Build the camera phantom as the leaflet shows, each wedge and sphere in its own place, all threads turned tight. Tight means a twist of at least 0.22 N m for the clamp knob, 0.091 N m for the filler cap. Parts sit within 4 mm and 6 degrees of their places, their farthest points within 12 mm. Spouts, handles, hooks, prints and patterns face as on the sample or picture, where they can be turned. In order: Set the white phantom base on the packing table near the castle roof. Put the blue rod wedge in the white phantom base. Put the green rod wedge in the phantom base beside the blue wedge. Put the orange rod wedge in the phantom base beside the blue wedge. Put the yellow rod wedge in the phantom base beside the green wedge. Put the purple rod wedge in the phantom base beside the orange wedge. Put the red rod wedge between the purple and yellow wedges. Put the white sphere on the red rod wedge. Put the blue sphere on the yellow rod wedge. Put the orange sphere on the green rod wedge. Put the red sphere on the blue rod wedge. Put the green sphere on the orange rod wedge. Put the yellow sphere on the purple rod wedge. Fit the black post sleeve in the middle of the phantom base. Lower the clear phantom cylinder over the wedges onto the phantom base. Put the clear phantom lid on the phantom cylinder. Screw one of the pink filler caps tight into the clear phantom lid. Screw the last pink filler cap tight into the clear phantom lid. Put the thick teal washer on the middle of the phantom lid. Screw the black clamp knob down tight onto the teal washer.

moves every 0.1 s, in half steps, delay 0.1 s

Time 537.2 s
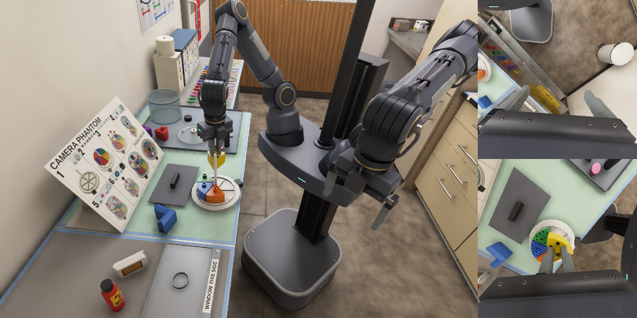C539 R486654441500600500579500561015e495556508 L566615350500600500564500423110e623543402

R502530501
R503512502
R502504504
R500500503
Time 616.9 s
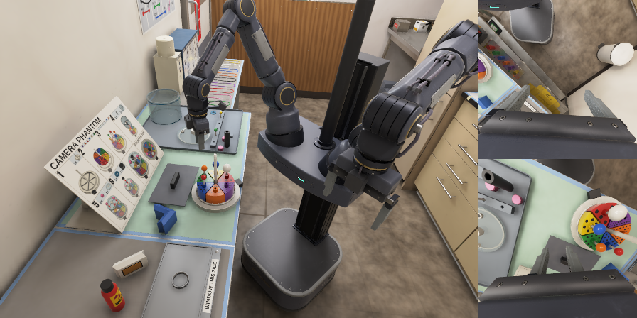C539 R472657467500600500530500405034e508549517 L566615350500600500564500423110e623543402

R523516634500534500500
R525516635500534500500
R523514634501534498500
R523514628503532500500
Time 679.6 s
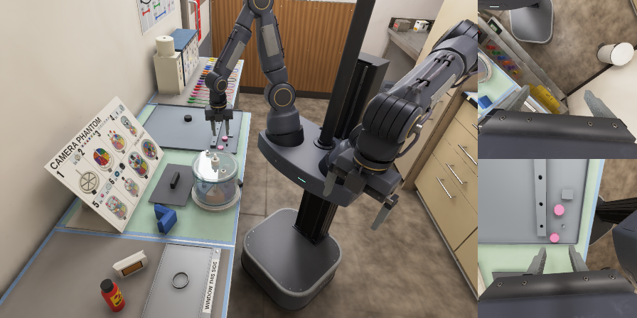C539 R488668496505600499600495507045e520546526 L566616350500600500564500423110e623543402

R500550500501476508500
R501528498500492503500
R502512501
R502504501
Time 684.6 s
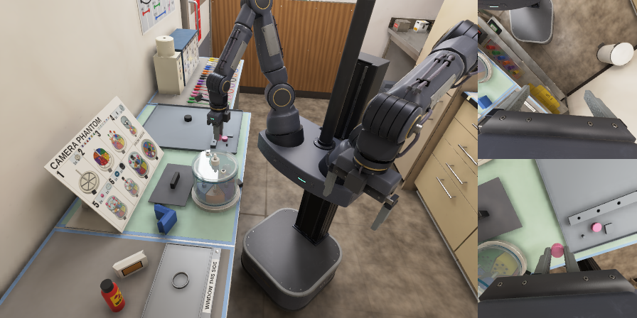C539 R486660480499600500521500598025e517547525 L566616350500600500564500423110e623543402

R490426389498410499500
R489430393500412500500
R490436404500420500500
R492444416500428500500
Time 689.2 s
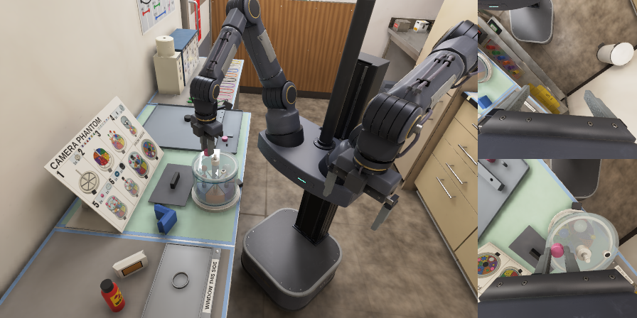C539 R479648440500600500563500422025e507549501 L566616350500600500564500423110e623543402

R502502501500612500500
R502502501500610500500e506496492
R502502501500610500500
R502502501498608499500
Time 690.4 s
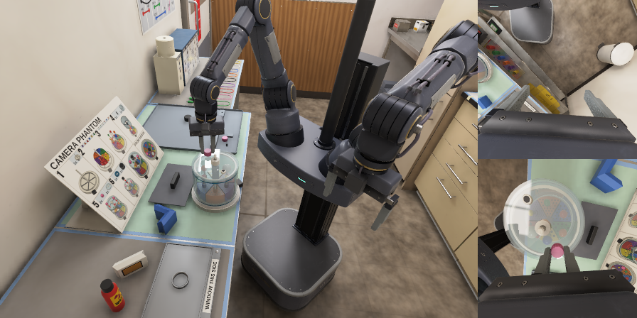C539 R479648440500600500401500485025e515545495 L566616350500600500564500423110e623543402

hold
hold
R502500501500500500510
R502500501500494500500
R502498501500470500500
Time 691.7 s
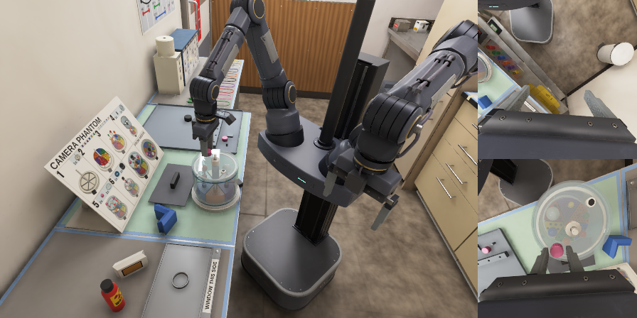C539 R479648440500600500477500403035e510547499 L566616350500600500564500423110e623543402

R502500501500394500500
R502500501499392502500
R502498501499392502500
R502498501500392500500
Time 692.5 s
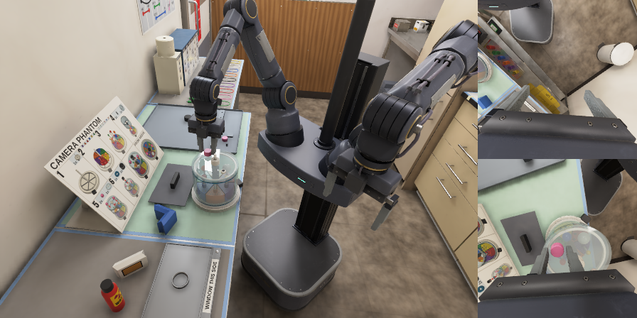C539 R479648440500600499598500482035e505550503 L566616350500600500564500423110e623543402

R503498502500394500500
R502500501499394502500e481512511
R502500501499394502500
R500500503502392501500
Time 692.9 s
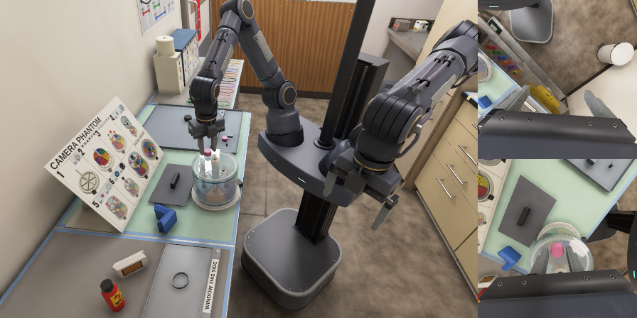C539 R480648440500600499574500567035e501552506 L566616350500600500564500423110e623543402

R502498501502396501500
R502498501500408500500
R500498503500428500465
R500500503500458500500
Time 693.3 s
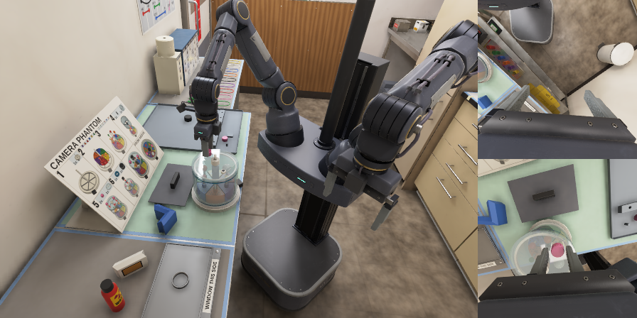C539 R480648440500600500512500599035e498554508 L566616350500600500564500423110e623543402

R502500501
hold
hold
hold
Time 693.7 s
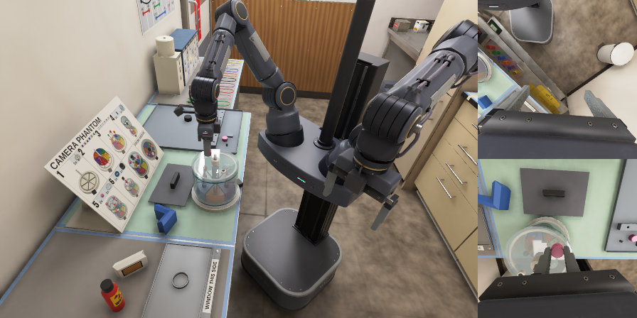C539 R479648440500600500500500600025e498554508 L566616350500600500564500423110e623543402

R502498501498506499500
R502498501498532499500
R502500501500562500500
R503500500499588502500
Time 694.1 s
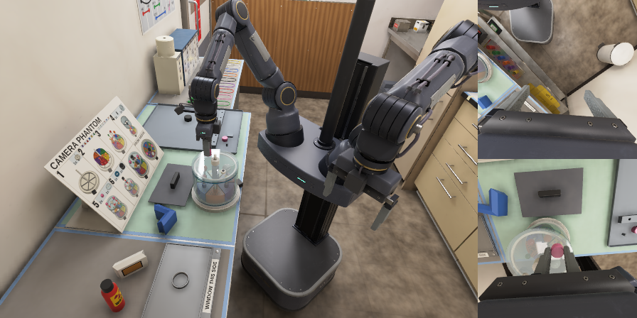C539 R479648440500600500524500597025e499554507 L566615350500600500564500423110e623543402

R502500501499606502500
R502500501500612500500
R502500501500614500500
R502500501500614500500
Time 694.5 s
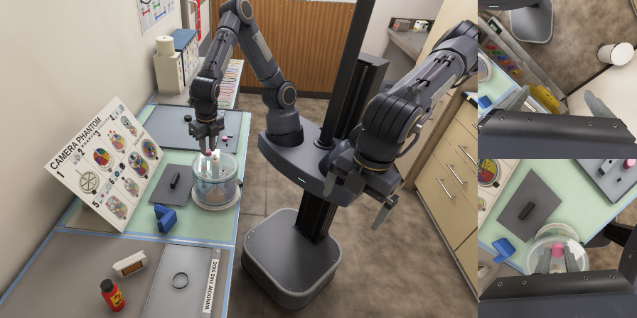C539 R480648440500600500582500557025e501552505 L566616350500600500564500423110e623543402

R500500500500616500500
R500500500500614500500
R500500500499614502500
R502500501499616502500
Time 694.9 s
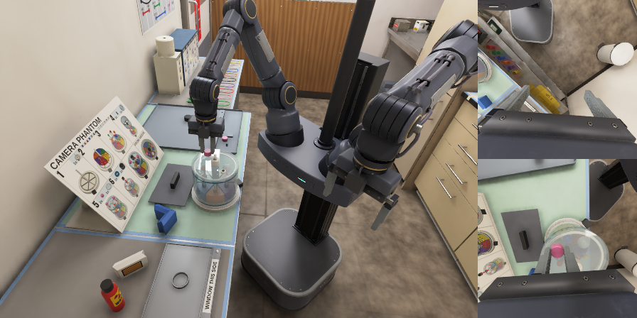C539 R479648440500600500597500474025e504550503 L566616350500600500564500423110e623543402

R502500501500616500500
R502500501500616500500
R502502501500614500500e508496493
R502502501500616500500
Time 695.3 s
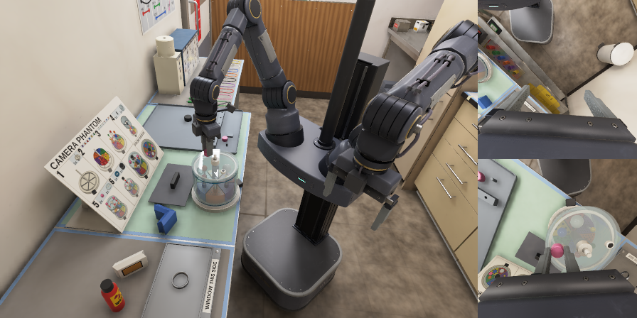C539 R479648440500600500543500410025e508548500 L566616350500600500564500423110e623543402

R502502501500616500500
R502502501500614500500
R502502501500614500500
R502502501500598500500
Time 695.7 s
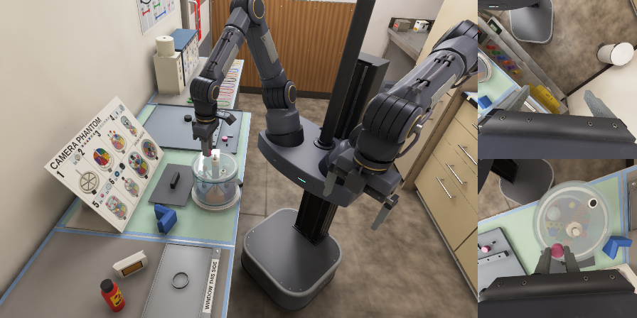C539 R479648440500600500458500409025e510547498 L566616350500600500564500423110e623543402

R502502501500578500500
R502502501500546500500
hold
hold
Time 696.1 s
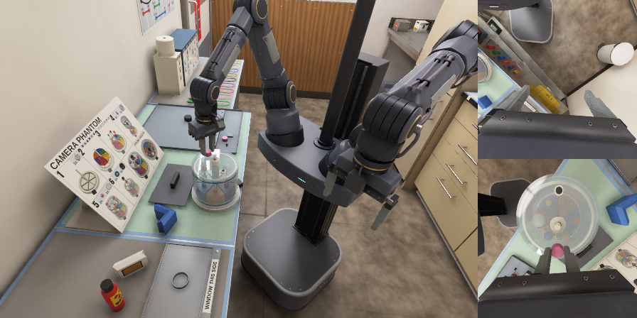C539 R479648440500600500422500438025e513546496 L566616350500600500564500423110e623543402

hold
R502502501500512500500
R502502501500522500500
R500502503500516500500
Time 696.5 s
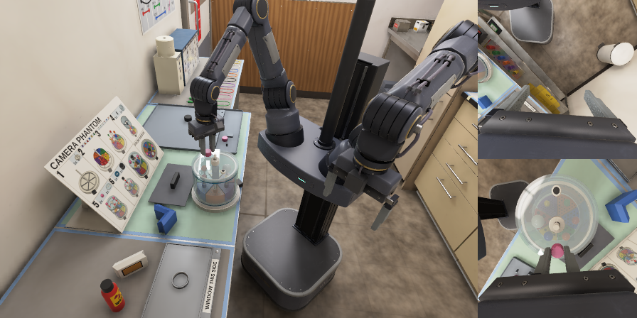C539 R479649440500600500417500444025e513546496 L566616350500600500564500423110e623543402

hold
hold
R502502501500500500510
R502502501500500500509
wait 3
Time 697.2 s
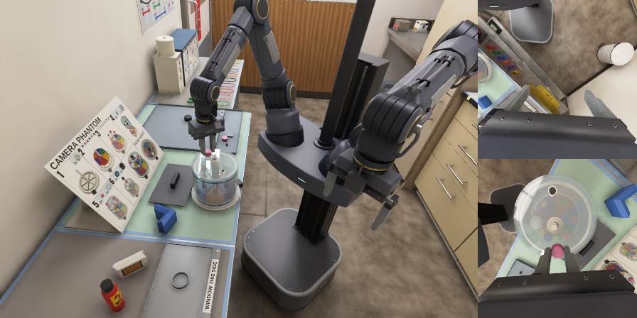C539 R480649440500600500416500446029e513546496 L566616350500600500564500423110e623543402

R500500503
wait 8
R500498503
hold
hold
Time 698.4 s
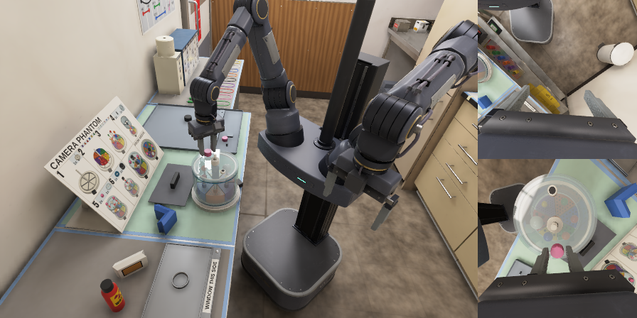C539 R479649440500600500416500446034e513546496 L566616350500600500564500423110e623543402

hold
R502488501
R500474503499498502500
R502460504499488502500
R504454508500478500510
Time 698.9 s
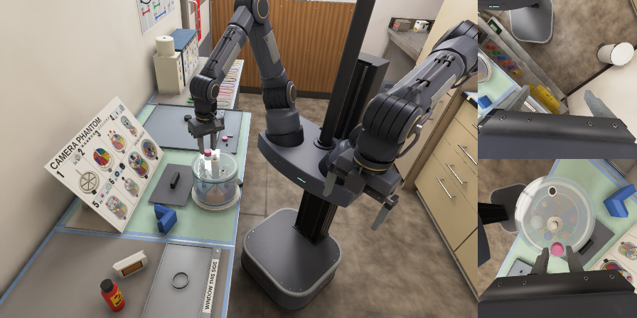C539 R479645440500600500417499445034e515545499 L566616350500600500564500423110e623543402

R504468521500472500500
R505492536500470500500
R509516560500464500500
R514530581500458500500
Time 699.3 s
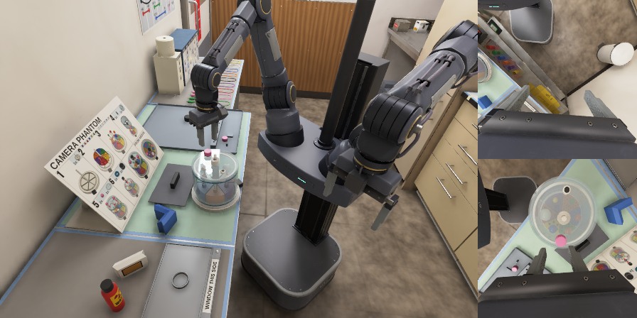C539 R480640444500600500428499431044e516544504 L566616350500600500564500423110e623543402

R518542602500448500500
R520550616500440500500
R520552621500436500500
R521552624500434500500
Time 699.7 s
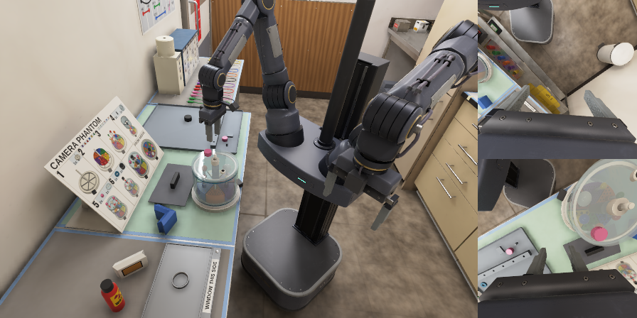C539 R484651469500600499465499406044e522544520 L566616350500600500564500423110e623543402

R521552624503434500500
R520552621503436500500
R520550616500438500500
R518548612500440500500
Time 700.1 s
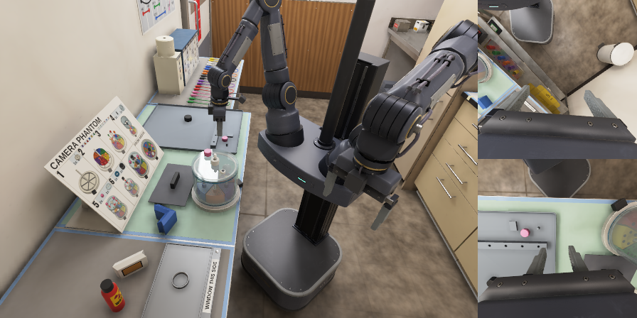C539 R488661492500600500507499400044e527544526 L566616350500600500564500423110e623543402

R515538589502452501500
R512532570502462501500
R506536545502470501500
R503540522502476501500
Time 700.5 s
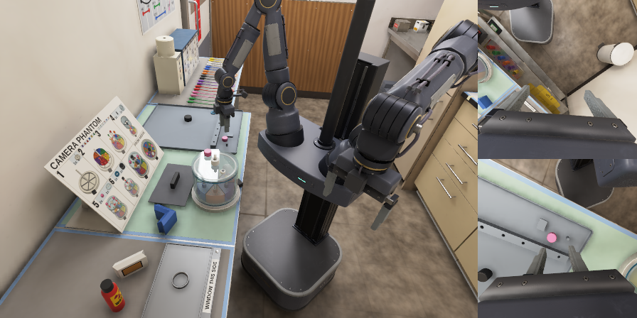C539 R492670512500600499543499410044e528544527 L566615350500600500564500423110e623543402

R501536508503484500500
R500526503
R500514500500500500500
R500504500
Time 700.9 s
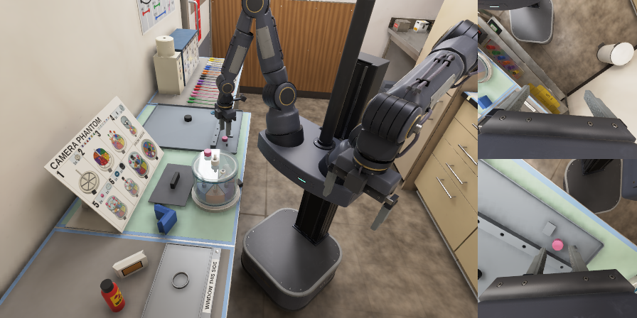C539 R492678515500600500554500416044e518546522 L566616350500600500564500423110e623543402

R500500500
R502500501
hold
hold
R502506501500500500493
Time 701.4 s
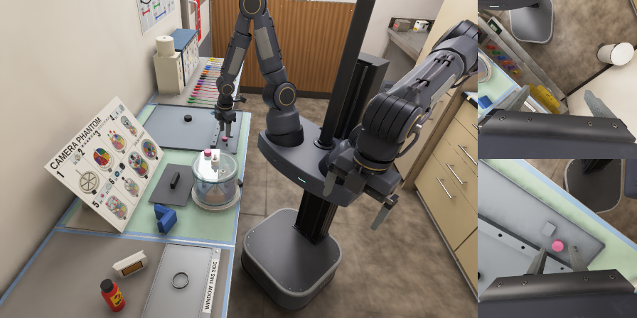C539 R492679515500600500553500415044e516546521 L566616350500600500564500423110e623543402

R502516501
R501530498
R501536498
R502530501
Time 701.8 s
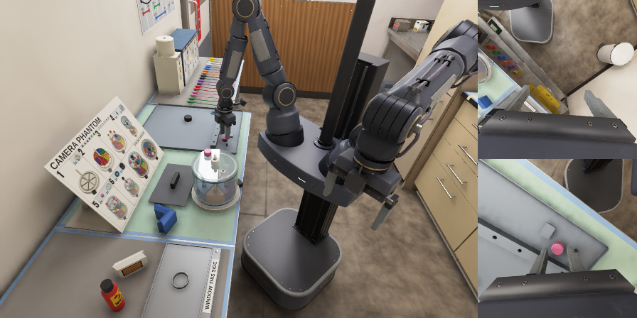C539 R492684515501600500554500416037e511548519 L566615350500600500564500423110e623543402

R502520501499500502500
R502510501
hold
hold
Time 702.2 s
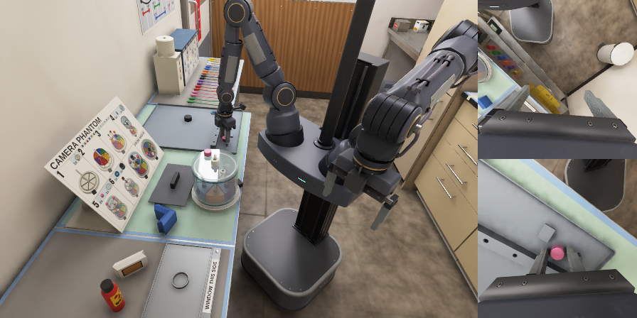C539 R492687515500600500553500416037e504551518 L566616350500600500564500423110e623543402

R502498501500500500463
hold
R502500501
hold
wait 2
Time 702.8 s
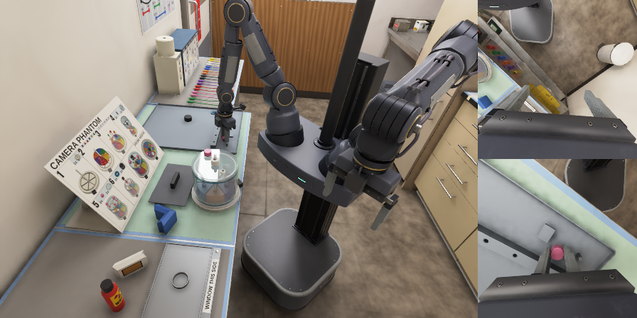C539 R492688515500600500553500415025e504552518 L566616350500600500564500423110e623543402

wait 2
R502488501
R502474501500496500500
R503452500500478500500
R503430500500454500500
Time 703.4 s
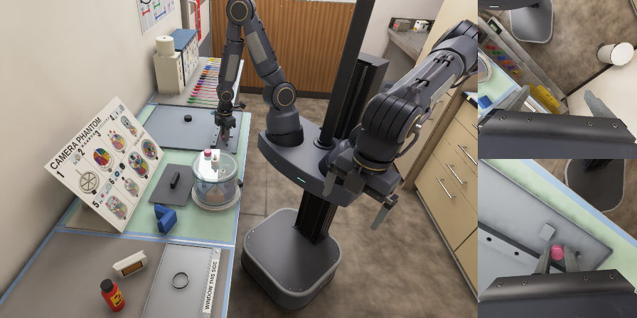C539 R492684515500600500556500417025e512548520 L566616350500600500564500423110e623543402

R502406501500432500500
R502388501500418500500
R501376496500406500500
R502376484500398500500
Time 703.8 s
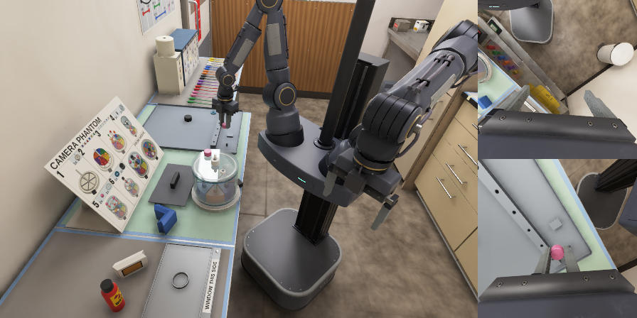C539 R492666515500600500586500450025e535543530 L566615350500600500564500423110e623543402

R504396465500398500500
R503412444500394500500
R502438418501394498500
R503458397501394498500
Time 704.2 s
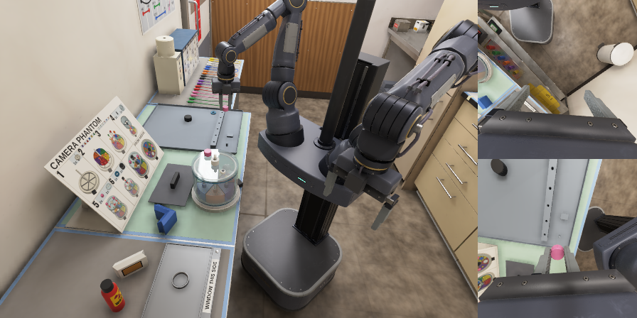C539 R492640505499600500594501534025e550548544 L566615350500600500564500423110e623543402

R506476381500398500500
R507490372498402499500
R507496366498402499500
R507496366497404500500
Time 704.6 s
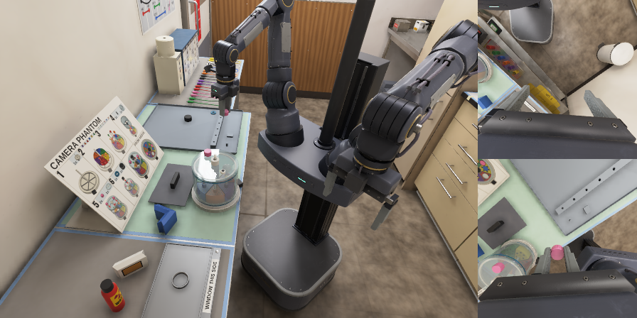C539 R493636483500600501551499586025e538546538 L566615350500600500564500423110e623543402

R508496368497404500500
R507496369498404499500
R505496368498404499500
R507496369497406500500
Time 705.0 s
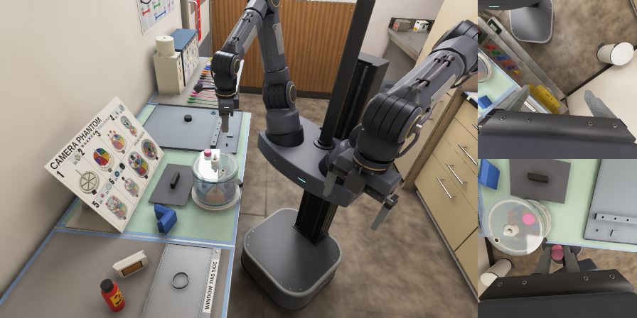C539 R494635454500600501481499598025e523543518 L566616350500600500564500423110e623543402

R507496379497412500500
R507498395498422499500
R505500421498442499500
R503504444497456500500
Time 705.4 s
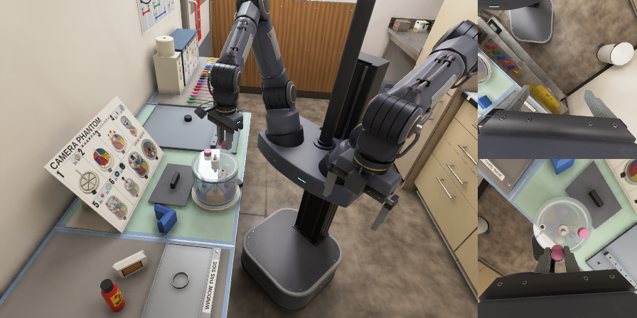C539 R495634426500600501421500562025e513546495 L566616350500600500564500423110e623543402

R502516471497464500500
R501530488500472500500
R500532500500484500500e496506482
R499524502
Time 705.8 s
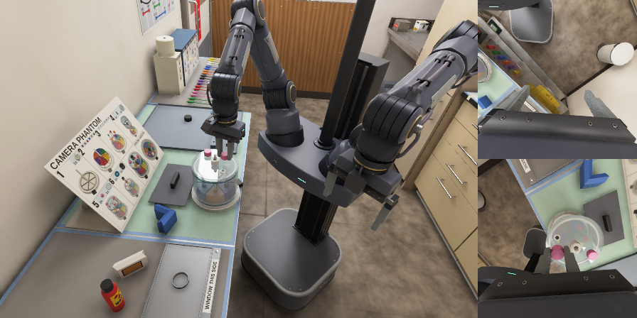C539 R495638420500600500409500542025e510548490 L566616350500600500564500423110e623543402

R502512501
hold
R500502503
R500500503
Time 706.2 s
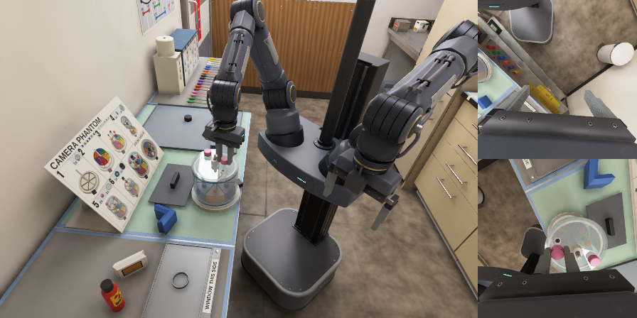C539 R495641419500600500408500540025e510549489 L566616350500600500564500423110e623543402

hold
hold
R498504499
R498512496
R496520492
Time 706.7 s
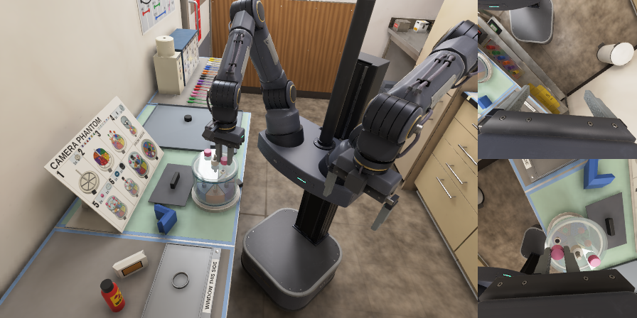C539 R495642419500600500408500540025e510549488 L566616350500600500564500423110e623543402

R494526491
R495524494
R498518499
R500514503
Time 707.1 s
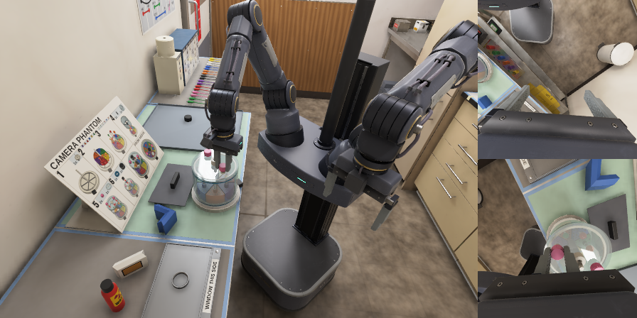C539 R494647417500600500408500540025e508551485 L566616350500600500564500423110e623543402

R500512503
hold
hold
R500502500500530500500
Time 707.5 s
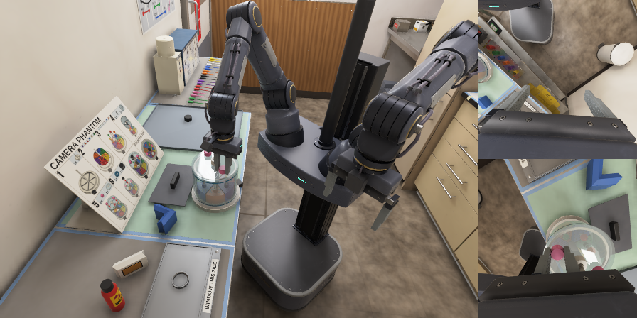C539 R494649417500600500408500540025e507551484 L566616350500600500564500423110e623543402

R502502501500562500500
R502502501499586502500
R500502503500600500500
R500502503500606500500
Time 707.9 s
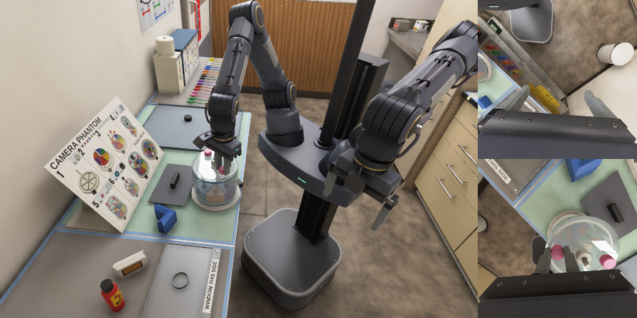C539 R493649417500600500431500573025e510550483 L566616350500600500564500423110e623543402

R502502501500610500500e531492483
R502502501500612500500
R503502502500610500500
R503502502500608500500
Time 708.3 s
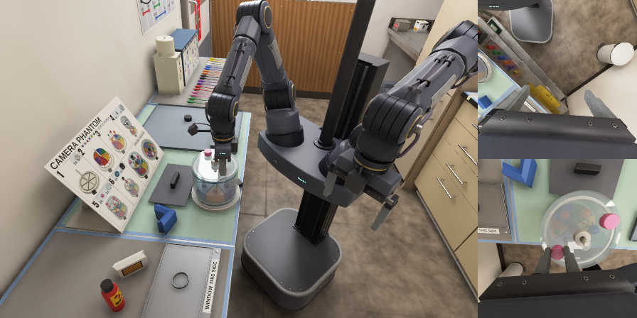C539 R493650417500600500506500600025e516549480 L566616350500600500564500423110e623543402

R503502502500610500500
R503502502500612500500e533494480
R503502502500612500500
R503502502500610500500
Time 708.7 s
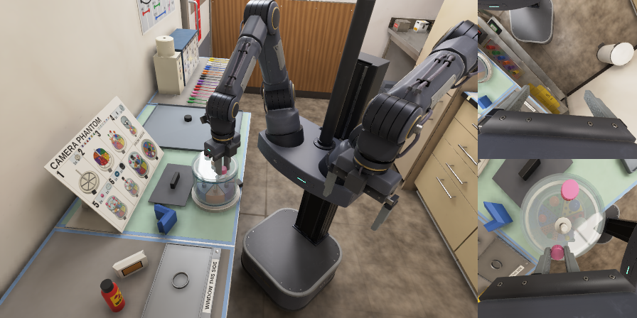C539 R493650417500600500583500556025e523547475 L566615350500600500564500423110e623543402

R503502502500612500500
R503502502500610500500e537502478
R503502502500608500500
R502502504500608500500
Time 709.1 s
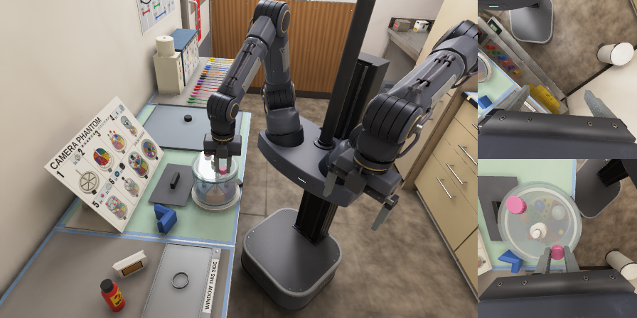C539 R494650417500600500597500477025e530547471 L566616350500600500564500423110e623543402

R502502504500610500500
R502502504500610500500e543506470
R503502502500610500500
R503502502500610500500
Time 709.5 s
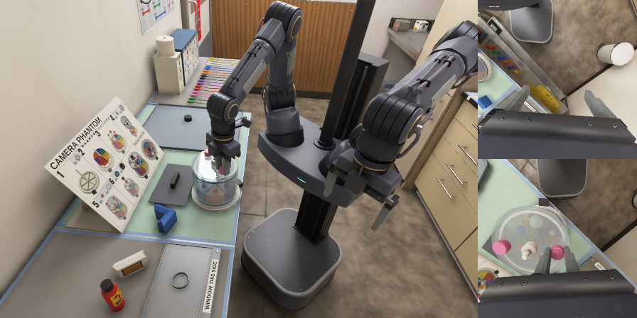C539 R494650417500600500559500419025e536548467 L566616350500600500564500423110e623543402

R502502504500608500500
R502502504500612500500
R502502504500610500500e545522464
R502502504500612500500
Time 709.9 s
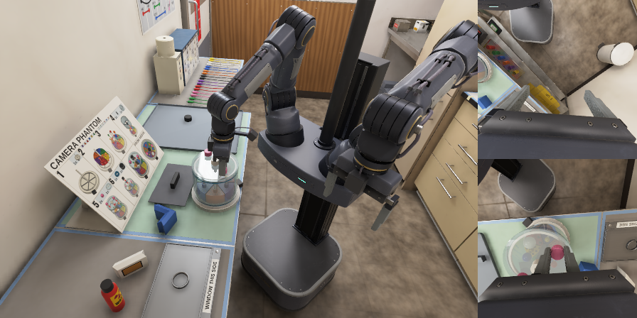C539 R494650417500600500481500402025e545550461 L566616350500600500564500423110e623543402

R502502504500608500500
R502502504500592500500
R502502504500576500500
R502502504500542500500
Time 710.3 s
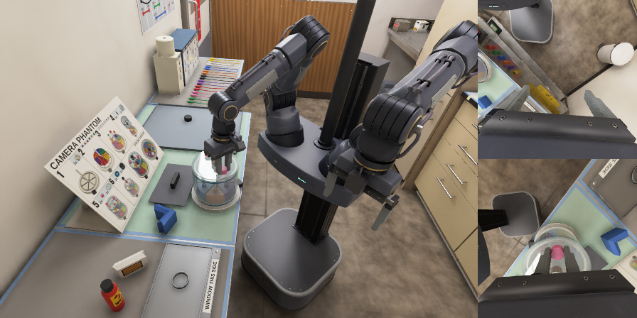C539 R494650417500600500414500449025e554556454 L566616350500600500564500423110e623543402

R502502504500516500500
hold
hold
R502500504500500500510
R502498504500496500500
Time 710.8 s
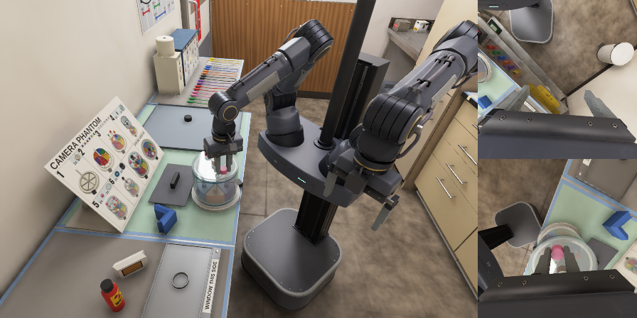C539 R494650417500600500408500460025e555557453 L566616350500600500564500423110e623543402

R502498504500472500500
R502498501500442500500
R499498502500416500500e473484519
R499498502500402500500
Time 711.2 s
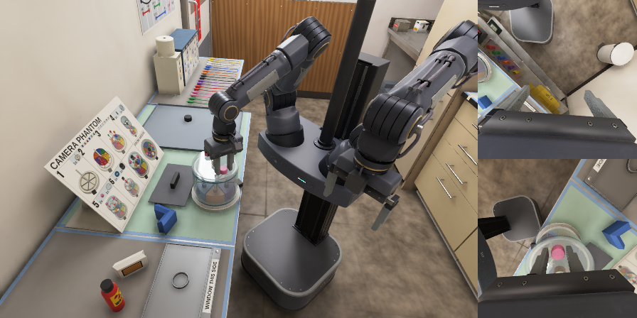C539 R494650418500600500419500441035e553555455 L566616350500600500564500423110e623543402

R500500503500396500500
R500498503500394500500
R500498503500394500500
R502498501500392500500e463488525
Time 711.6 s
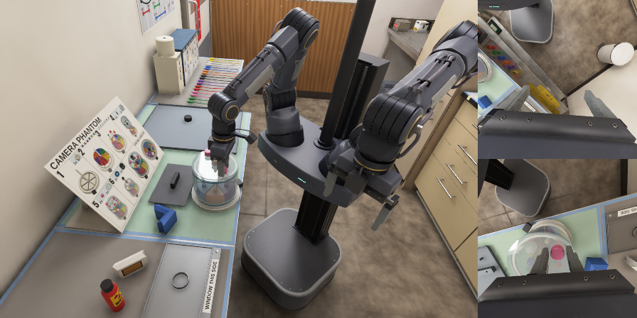C539 R494650417500600500494500400035e542550463 L566616350500600500564500423110e623543402

R500500503500396500500
R500498503500394500500
R500498503500396500500
R500500503500396500500
